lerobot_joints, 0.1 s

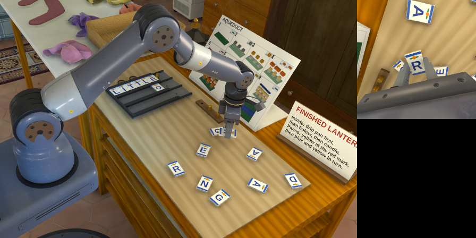R joints 19 63 57 0 61 33, 613 -196 69, -1 0 -100, -79 -62 1, 34. Torso joints 539. Base. Camera -189 -713 878, 56 53 -64, 72 -69 6
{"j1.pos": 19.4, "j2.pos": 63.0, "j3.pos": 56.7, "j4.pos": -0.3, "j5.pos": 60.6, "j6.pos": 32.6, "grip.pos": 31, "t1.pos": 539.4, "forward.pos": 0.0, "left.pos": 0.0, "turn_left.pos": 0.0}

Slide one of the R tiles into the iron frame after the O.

{"j1.pos": 14.2, "j2.pos": 61.8, "j3.pos": 58.3, "j4.pos": -0.4, "j5.pos": 60.2, "j6.pos": 20.9, "grip.pos": 0, "t1.pos": 539.3, "forward.pos": 0.0, "left.pos": 0.0, "turn_left.pos": 0.0}
